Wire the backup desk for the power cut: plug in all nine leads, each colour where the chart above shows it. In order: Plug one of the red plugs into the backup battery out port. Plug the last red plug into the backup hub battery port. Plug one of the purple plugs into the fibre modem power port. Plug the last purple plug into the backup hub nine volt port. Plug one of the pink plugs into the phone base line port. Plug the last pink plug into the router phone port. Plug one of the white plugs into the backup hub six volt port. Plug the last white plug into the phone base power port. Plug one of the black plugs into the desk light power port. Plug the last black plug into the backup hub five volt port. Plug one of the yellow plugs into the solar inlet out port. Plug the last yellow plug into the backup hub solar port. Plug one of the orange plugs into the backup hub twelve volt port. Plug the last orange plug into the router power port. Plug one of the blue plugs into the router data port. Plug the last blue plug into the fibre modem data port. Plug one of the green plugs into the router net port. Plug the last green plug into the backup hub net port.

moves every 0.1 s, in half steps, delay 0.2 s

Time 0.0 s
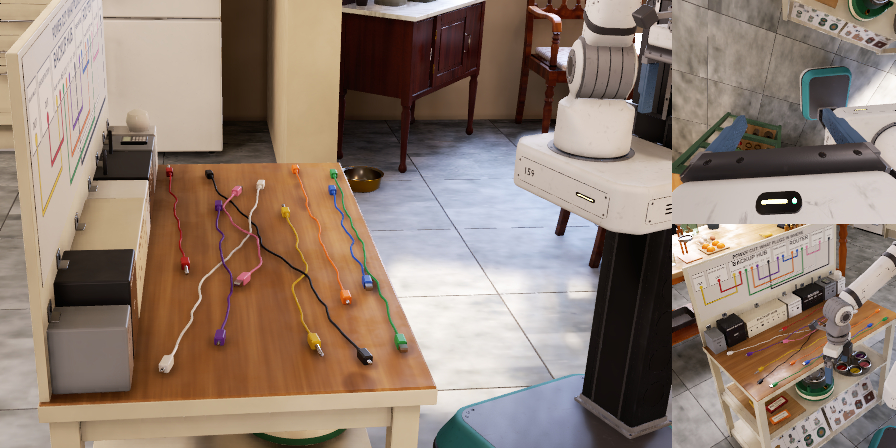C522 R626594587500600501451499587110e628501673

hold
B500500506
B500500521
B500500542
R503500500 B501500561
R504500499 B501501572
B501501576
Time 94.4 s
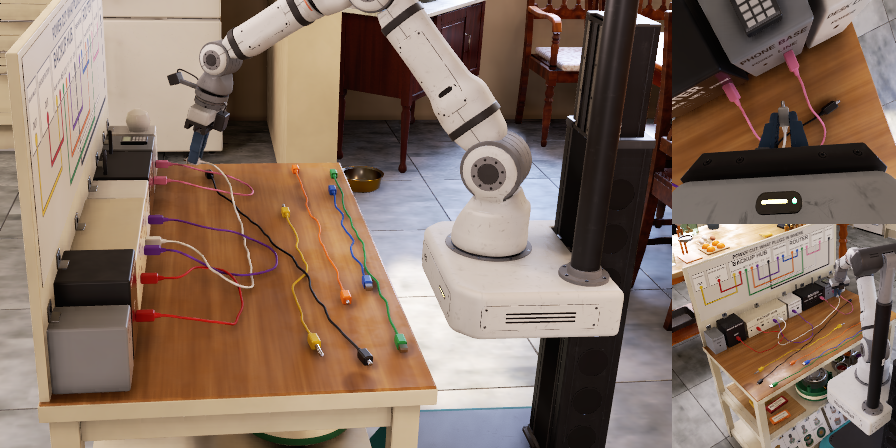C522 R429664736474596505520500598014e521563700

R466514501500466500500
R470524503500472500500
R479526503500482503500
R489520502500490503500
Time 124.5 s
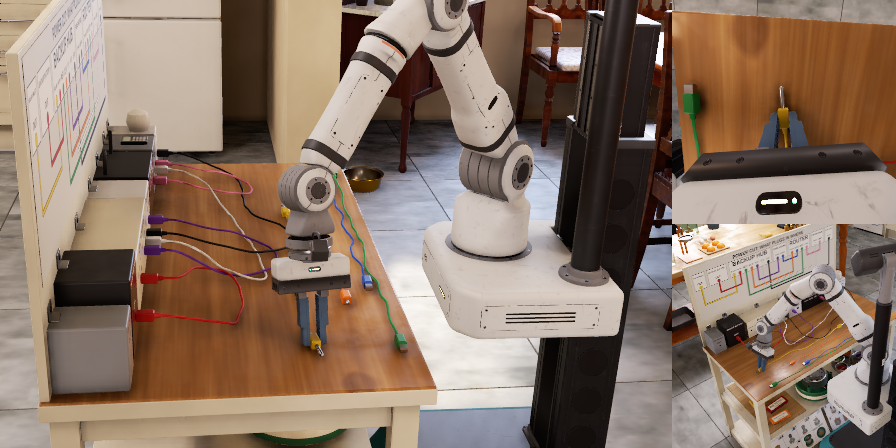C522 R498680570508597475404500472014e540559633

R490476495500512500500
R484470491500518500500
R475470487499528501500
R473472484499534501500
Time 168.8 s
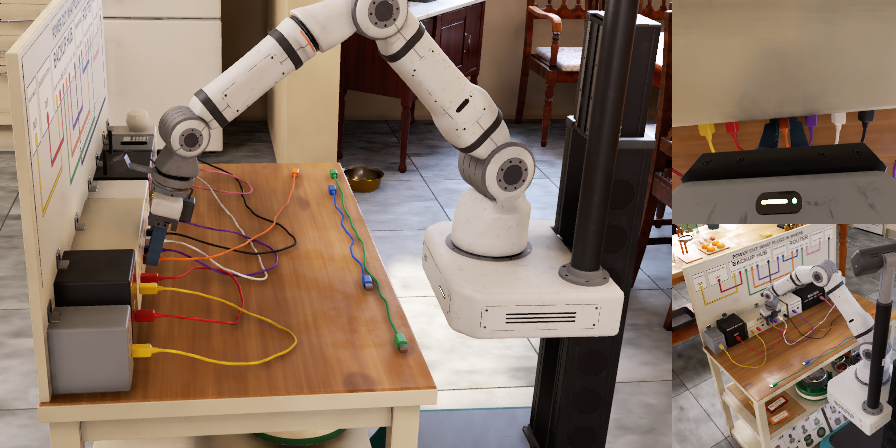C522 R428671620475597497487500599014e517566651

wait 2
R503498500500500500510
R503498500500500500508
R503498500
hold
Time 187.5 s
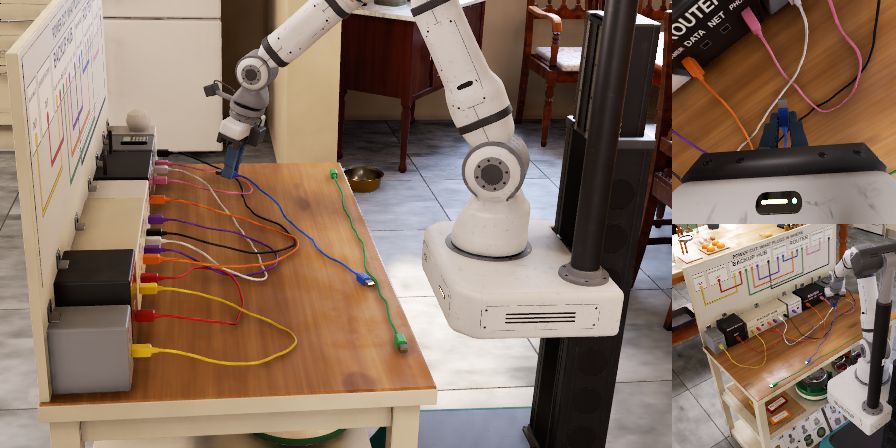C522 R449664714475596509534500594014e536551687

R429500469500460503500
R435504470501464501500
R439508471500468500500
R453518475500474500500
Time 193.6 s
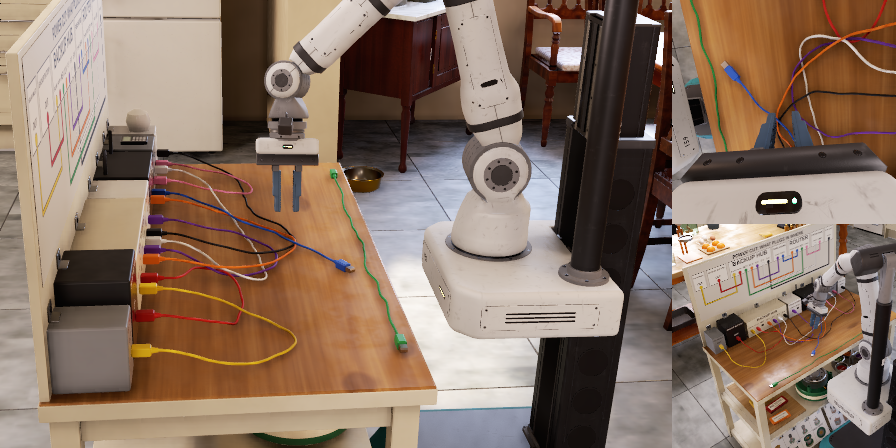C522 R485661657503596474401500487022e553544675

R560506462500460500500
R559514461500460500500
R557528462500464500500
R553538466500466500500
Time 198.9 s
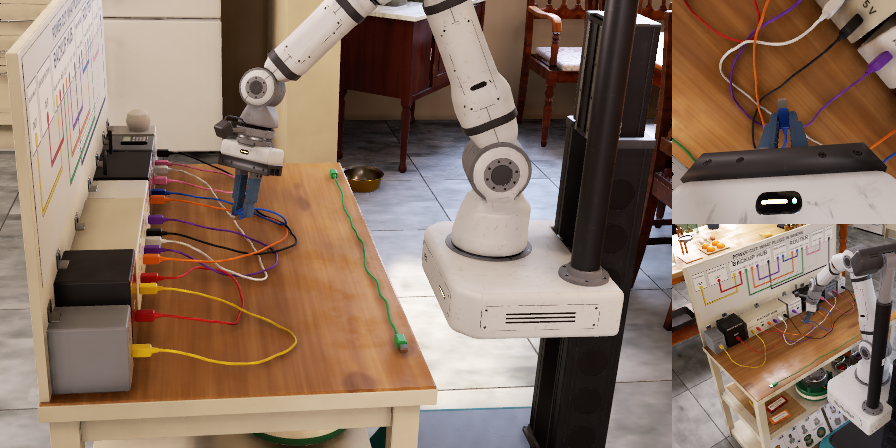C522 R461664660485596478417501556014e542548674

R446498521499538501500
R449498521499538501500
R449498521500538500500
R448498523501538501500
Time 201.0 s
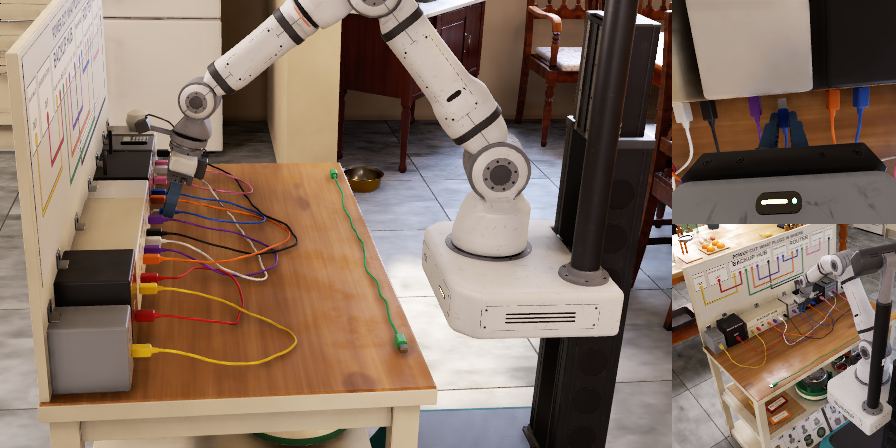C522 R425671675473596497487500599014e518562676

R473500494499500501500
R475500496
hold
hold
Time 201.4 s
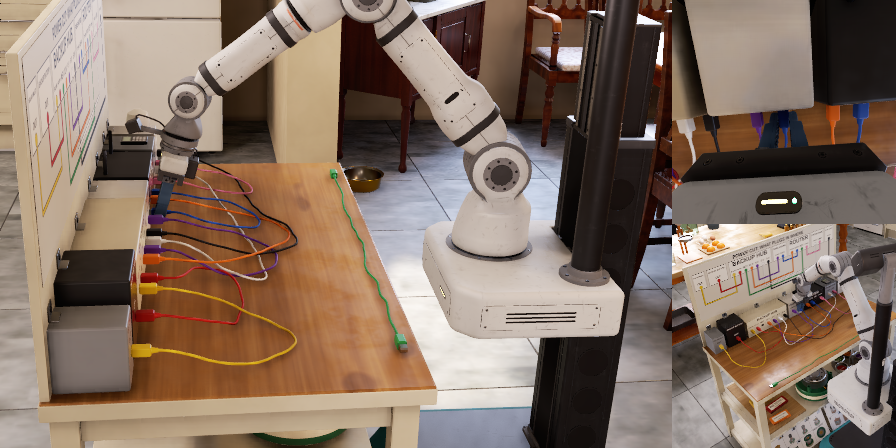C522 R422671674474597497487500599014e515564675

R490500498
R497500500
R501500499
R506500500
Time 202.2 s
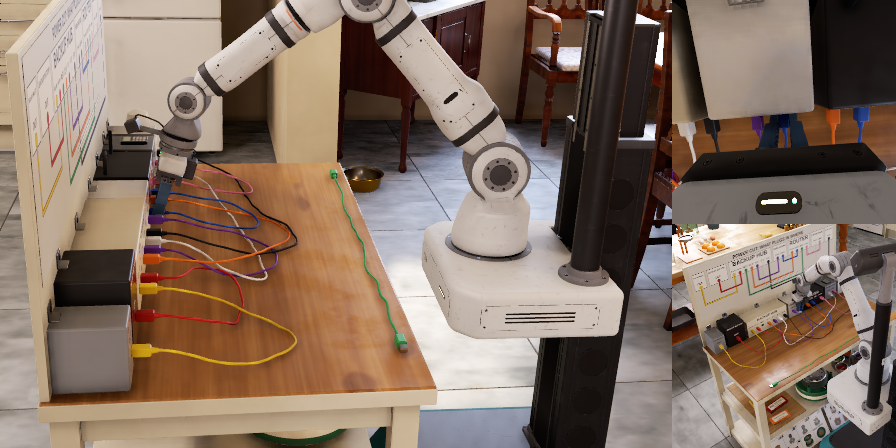C522 R421671674473596496487500599014e515564675

hold
R503498500500500500500
R500498500
R504486502
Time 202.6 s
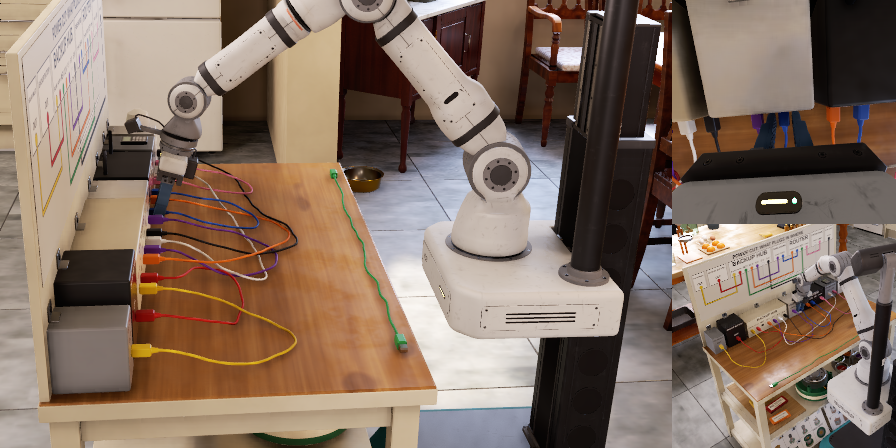C522 R422671674474596497487500599022e515564675

R510470502
R511468506500504500500
R515476514500510500500
R528476531500520500500
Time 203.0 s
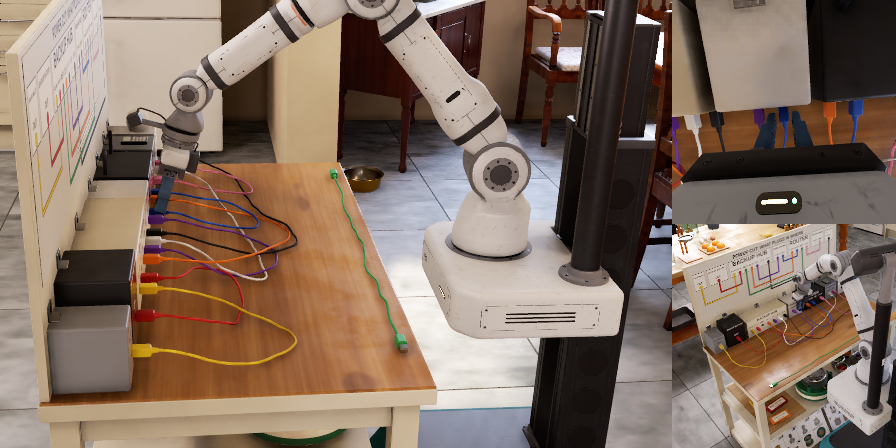C522 R423667674473596497488500599022e517562675

R545474551500528500500
R559478565500534500500
R567488574500538500500
R571494579500538500500
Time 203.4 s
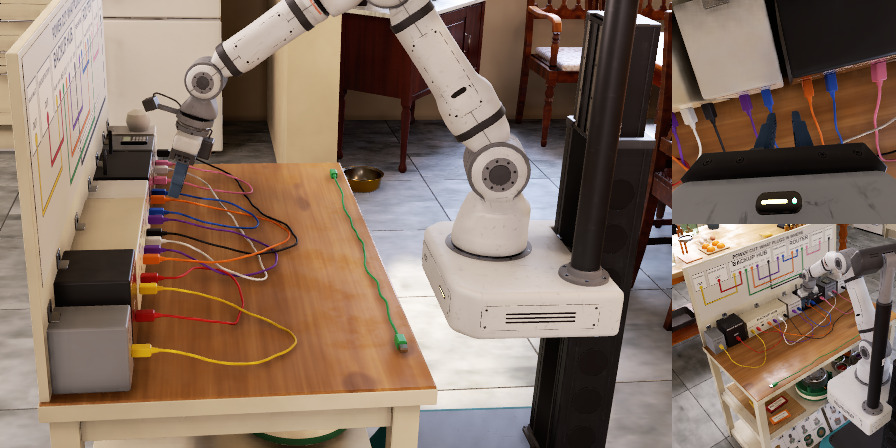C522 R430662682473596501504500600022e524557677

R574498579499538499500
R572500580500540497500
R572500580501540499500
R574500579501538499500
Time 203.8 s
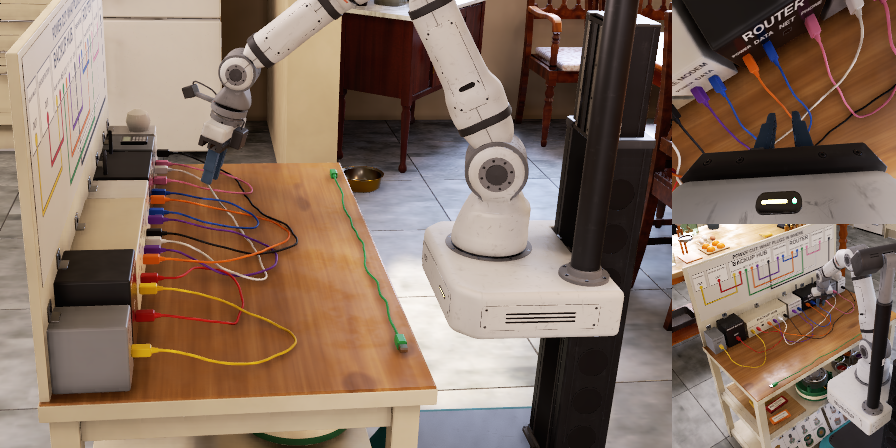C522 R445661699474596508532501595022e534552681

R574500579500538500500
R572500580500540500500
R572500580501540499500
R572500580500540497500
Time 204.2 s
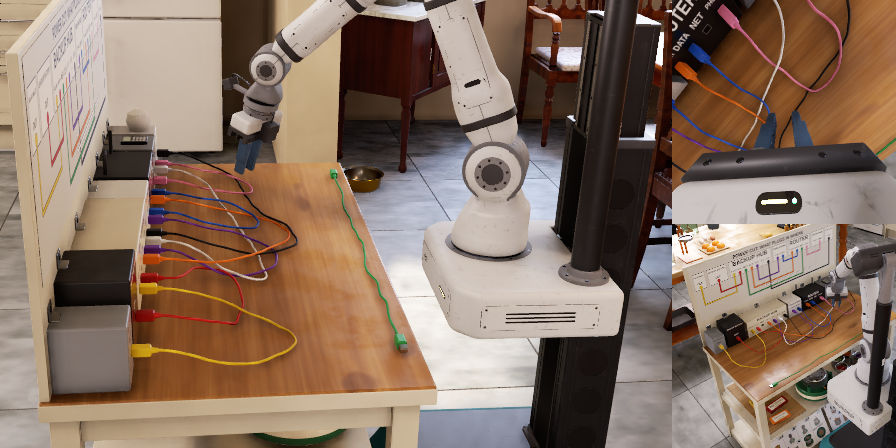C522 R461661715478596515557501582022e543548685

R572500580500538497500
R572498580500538500500
R574500579500540500500
R572498580501540499500
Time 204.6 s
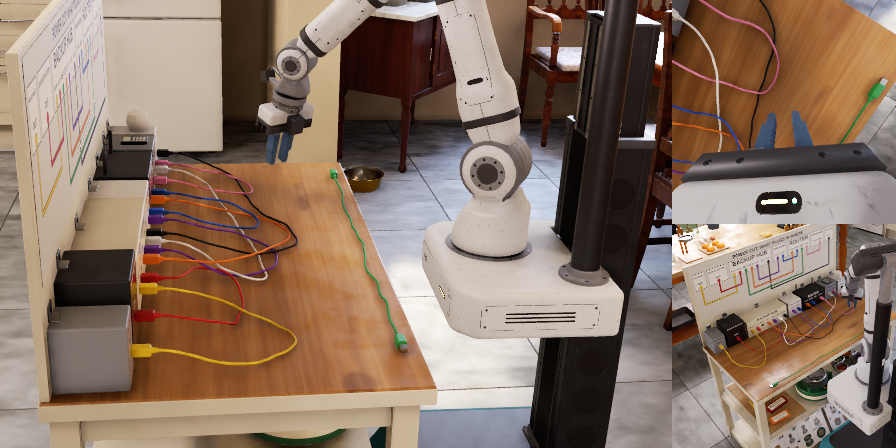C522 R476661732483597520578501562022e550546688

R571502579501538499500
R570506577501538499500
R566514573501536499500
R557528564499530499500
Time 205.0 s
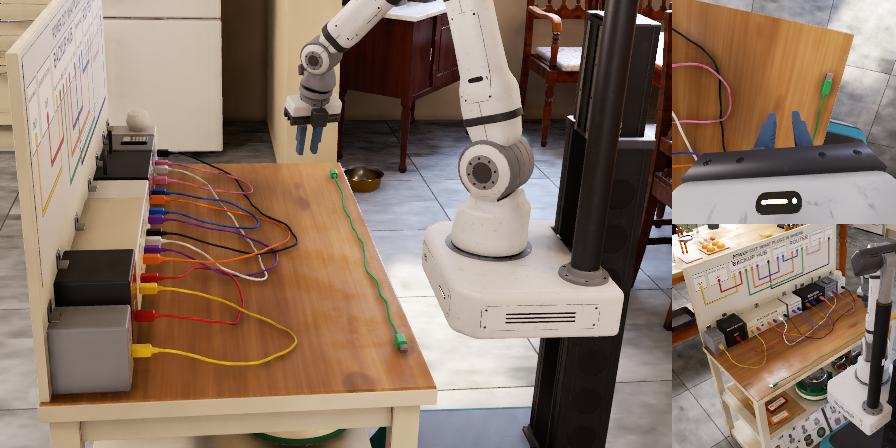C522 R491661749489597524593501538022e555545692

R548540554499526499500
R535536539501518499500
R521526524501512499500
R509512510
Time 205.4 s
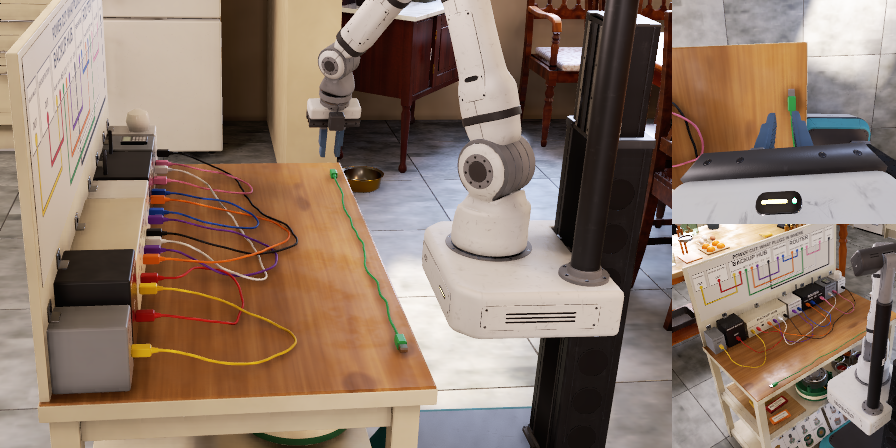C522 R503667761495597525599500517022e555547698

hold
hold
hold
R500514500
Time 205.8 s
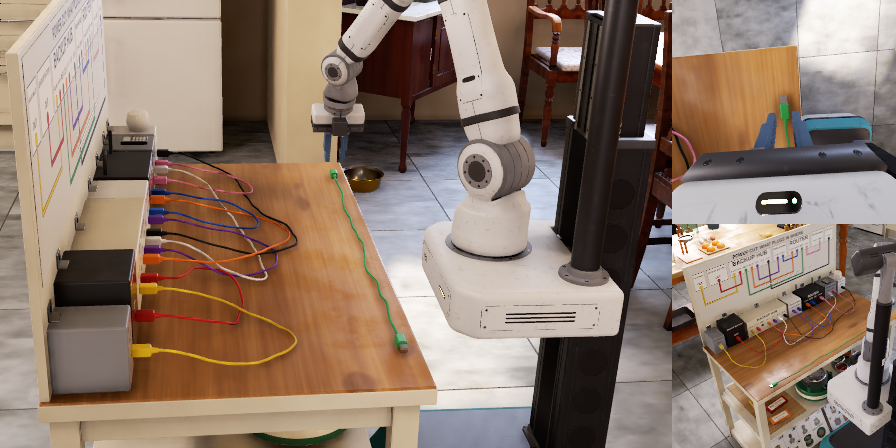C522 R505670763496597525599500514022e553548701

R501528501
R500540503
R500542503
R500532503
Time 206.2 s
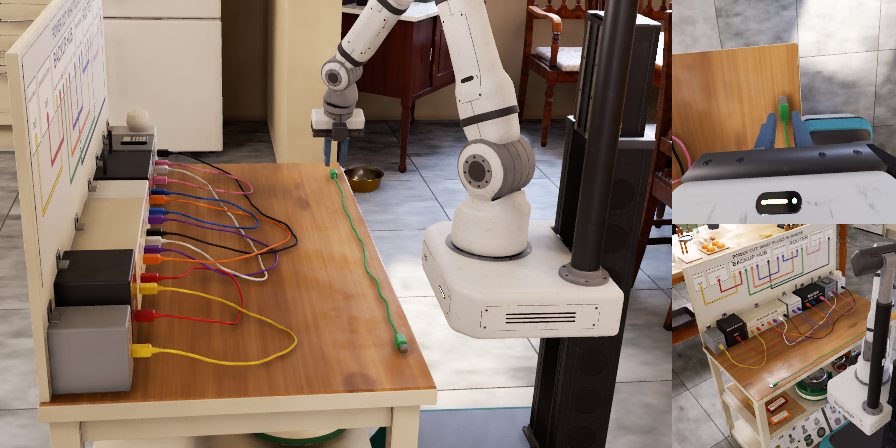C522 R505674763497597526599500514022e552549703

R500520503
R499508501
hold
R500500500
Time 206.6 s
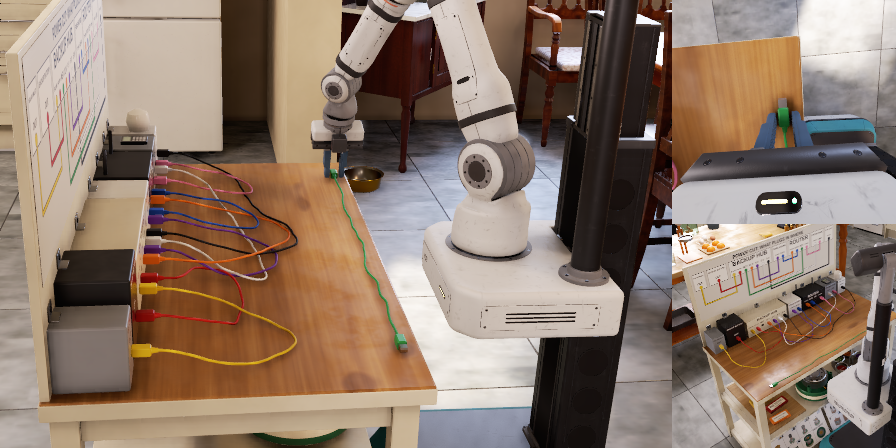C522 R505680764497597526599500514022e548551707

R500500500500502500478
hold
hold
hold
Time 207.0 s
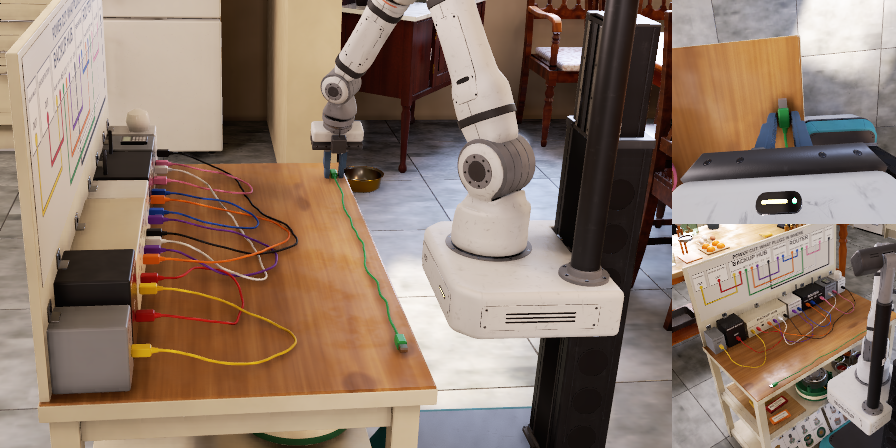C522 R505680764497597526599500513016e548551707

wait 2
R499492499500498500500
R495482497500496500500
R485468489501488501500
R470460481501480501500
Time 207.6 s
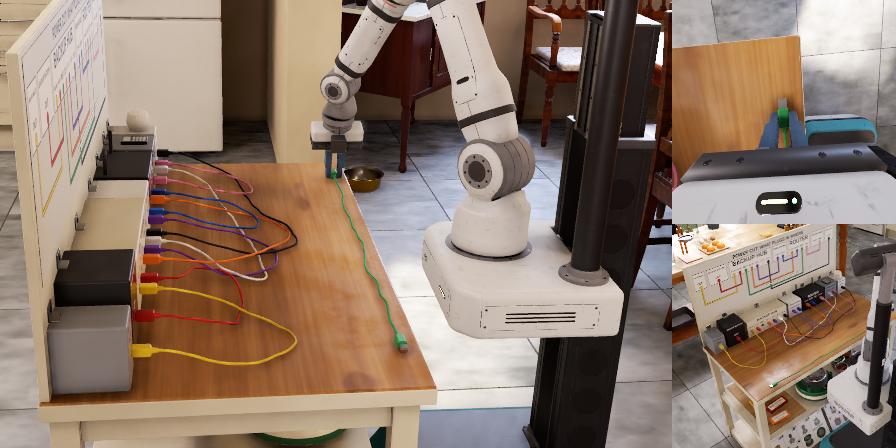C522 R504679764497597526599500514014e548551707

R455454471500472500500
R444454462499466499500
R438460458500462500500
R436468458500460500500
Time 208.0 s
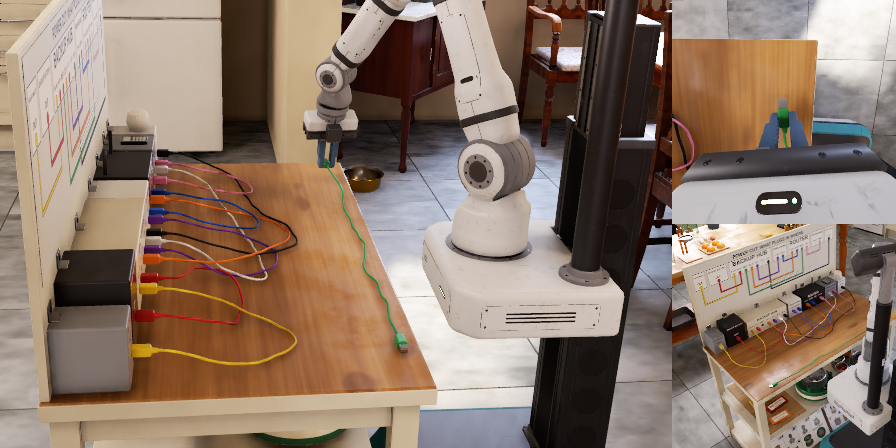C522 R499672760493596525596500527014e551548701

R431482457500460500500
R427492455499460501500
R429498454499462501500
R429498454501462501500
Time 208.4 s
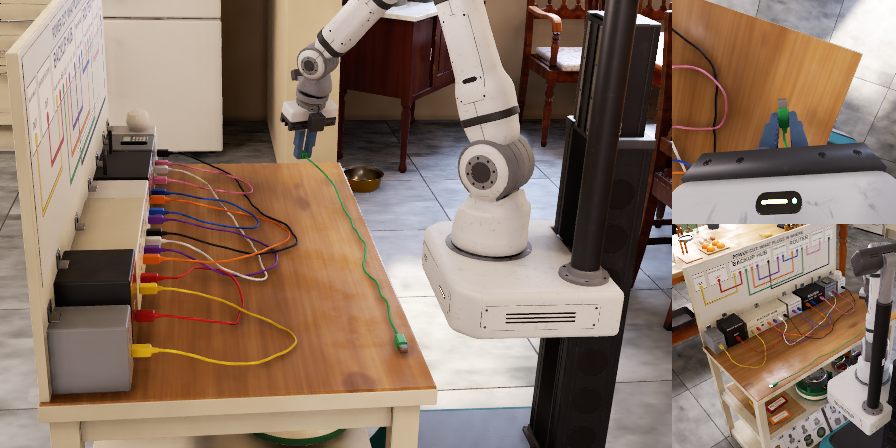C522 R485665751487596523585499553014e550548696

R427498452501462501500
R426498454499460501500
R427498455499460501500
R429500454500462500500
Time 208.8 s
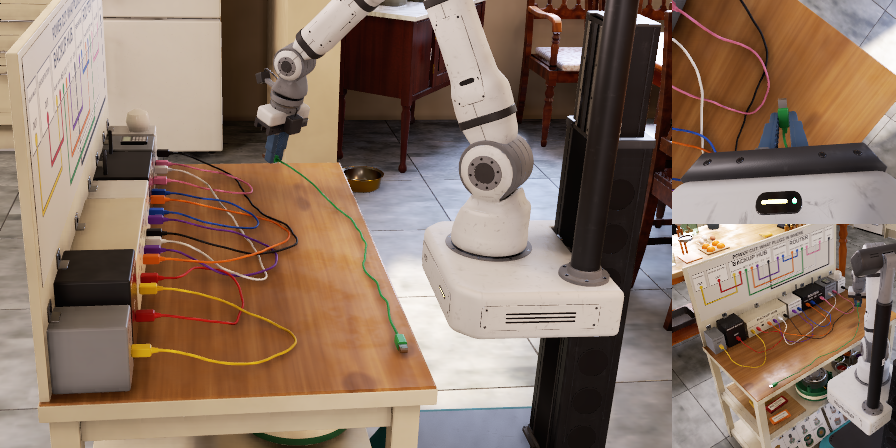C522 R470664741481596518567499574014e544549695

R427498452500462500500
R427498452500462500500
R429498454499460501500
R429498454499460501500
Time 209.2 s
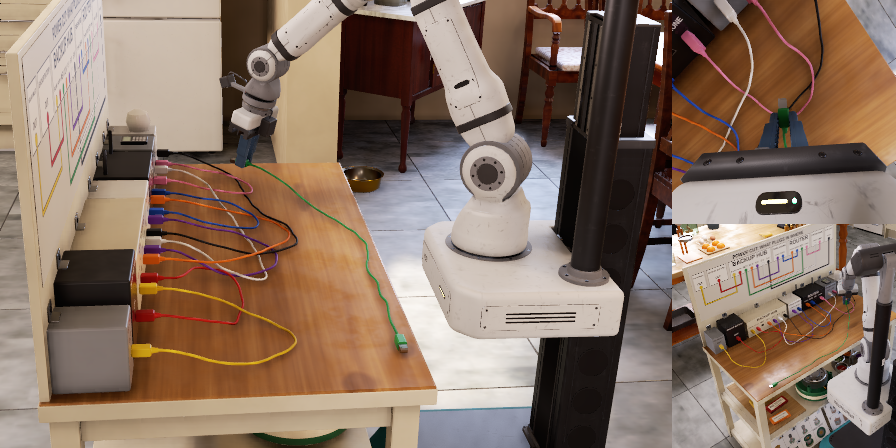C522 R454664732476596512543500590014e536552694

R429500454499462501500
R427500452501462501500
R431502457501464501500
R438508458499466501500
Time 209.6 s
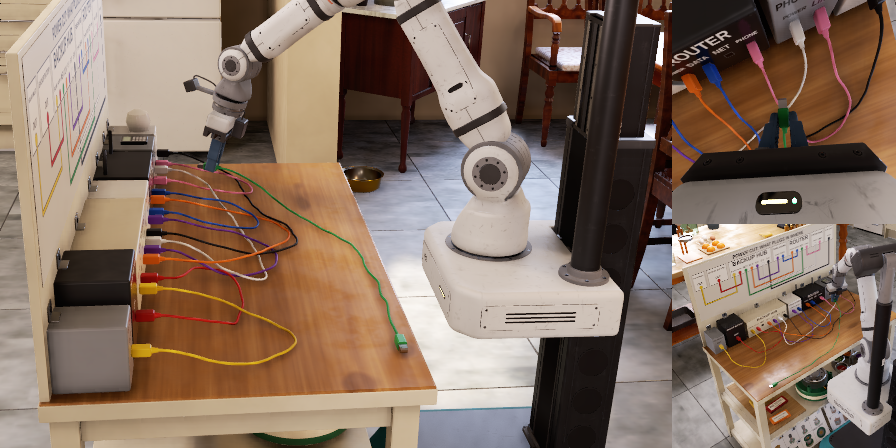C522 R439664722474596504515500599014e528557693

R454520466499474501500
R469530474500482500500
R481528482500490500500
R492520488500494500500
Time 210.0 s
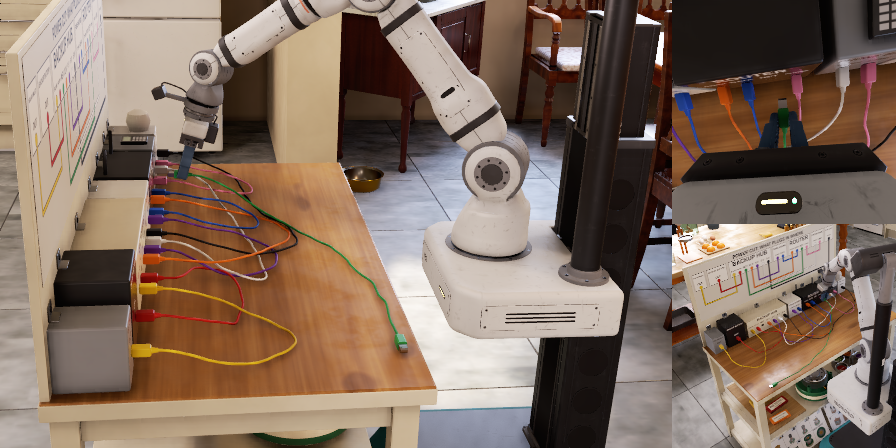C522 R426666713474596497491500600014e519563692

R497510494
hold
hold
hold
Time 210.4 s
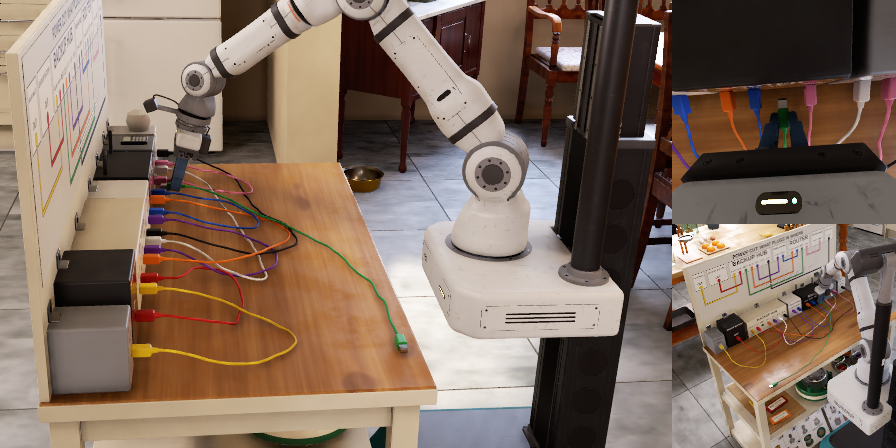C522 R423671711474596496486500599014e515565692

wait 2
R493500501
R483500499500500503500
R479500497
R479498497
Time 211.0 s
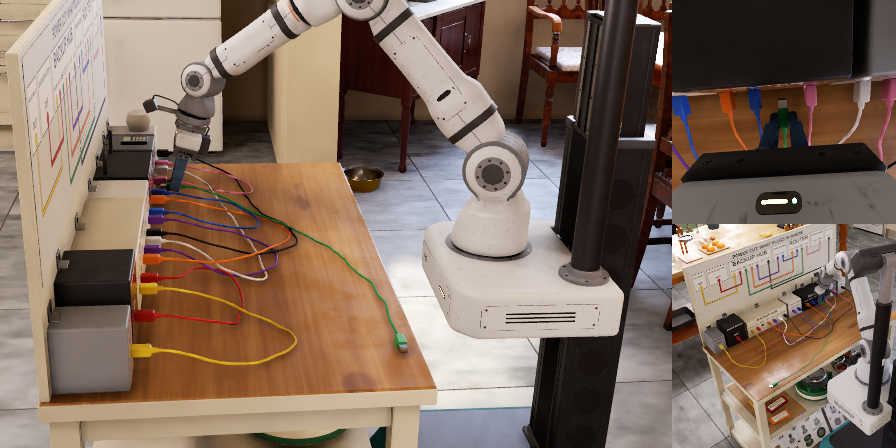C522 R423671711474596496486500599014e515566692

R476500497
R475500496
R472500496
R476500497
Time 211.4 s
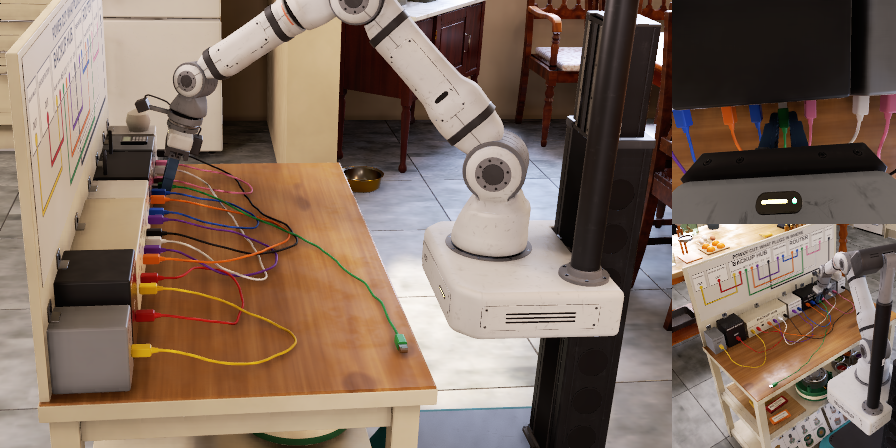C522 R419671710473596496486500599014e512568692

R480500496
R485500498
R490500498
R497500500
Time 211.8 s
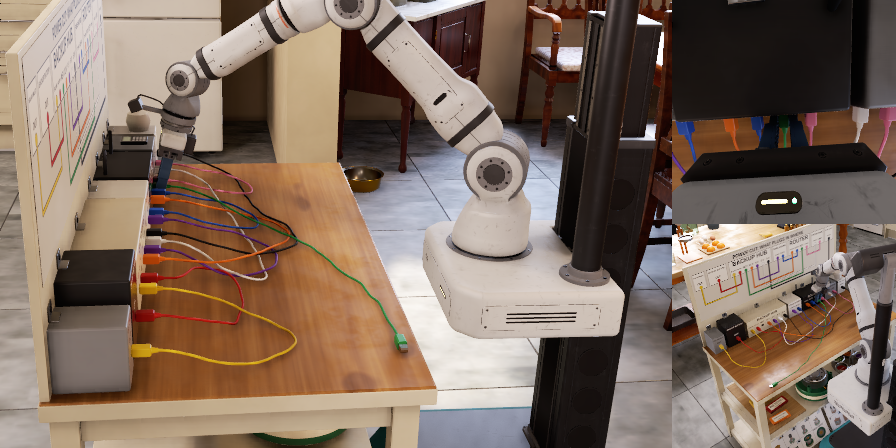C522 R416671710475597496486500599014e510570692

R500500500
R504500502
hold
hold
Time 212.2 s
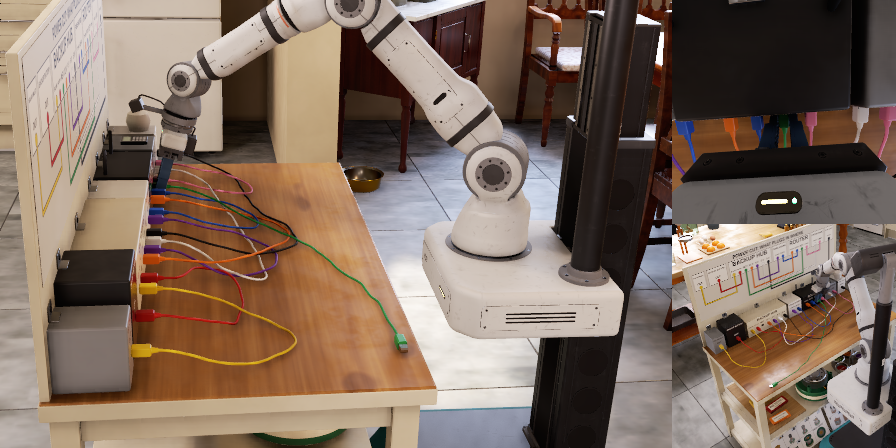C522 R416671710473596496486500599014e511569692

R504500502499502499510
R504500502499502499508
R504500502501500499500
hold
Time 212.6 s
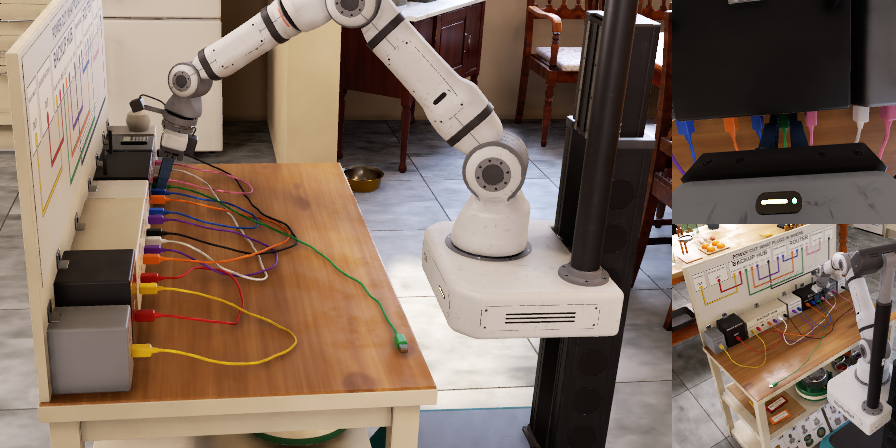C522 R416671710473596496487501599014e511569692

R501496499
R504484499
R508472500
R512470495500498500500
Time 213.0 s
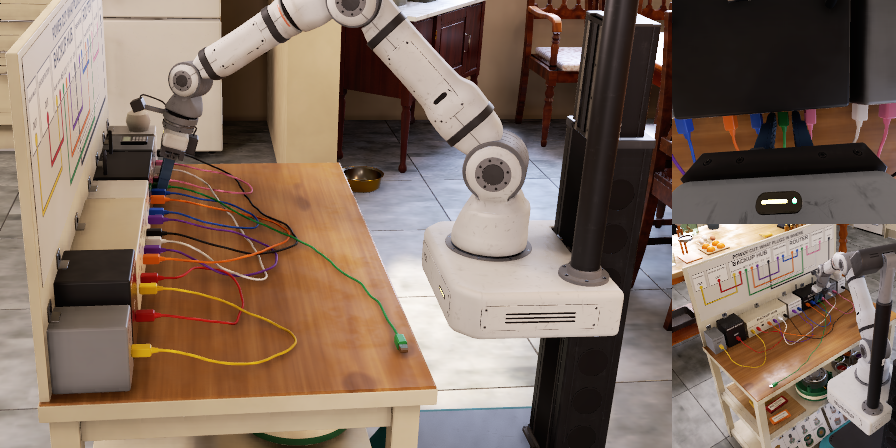C522 R417670710473596496486500599022e511569692

R515474487500492500500
R529476463500486500500
R546472443500480500500
R562478425500474500500
